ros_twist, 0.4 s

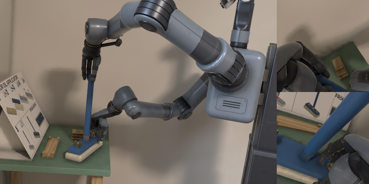R 555 20 65, 3 1 -100, 97 -25 3, 22, tips 17 20 123, 26 73 125, 6 44 75, -13 40 67. L 581 55 315, -1 1 -100, -51 86 1, 15, tips 17 -27 124, 24 -57 124, 6 -61 124, -13 -54 121. Base. Camera 93 1247 527, 23 -95 -19, -96 -26 11

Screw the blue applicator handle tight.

right_twist: {linear: {x: 0.000, y: 0.000, z: 0.000}, angular: {x: 0.00, y: 0.00, z: 0.00}}
right_gripper: {position: 0.020}
right_thumb: {thumb_x: 0.000, thumb_y: 0.000, thumb_z: 0.000}
right_index: {index_x: 0.000, index_y: 0.000, index_z: 0.000}
right_middle: {middle_x: 0.000, middle_y: 0.000, middle_z: 0.000}
right_ring: {ring_x: 0.000, ring_y: 0.000, ring_z: 0.000}
left_twist: {linear: {x: -0.002, y: -0.001, z: -0.001}, angular: {x: -0.02, y: 0.00, z: -0.54}}
left_gripper: {position: 0.000}
left_thumb: {thumb_x: 0.001, thumb_y: -0.018, thumb_z: -0.008}
left_index: {index_x: 0.000, index_y: 0.010, index_z: -0.004}
left_middle: {middle_x: 0.000, middle_y: 0.006, middle_z: -0.002}
left_ring: {ring_x: 0.000, ring_y: 0.000, ring_z: 0.000}
cmd_vel: {linear: {x: 0.000, y: 0.000}, angular: {z: 0.000}}
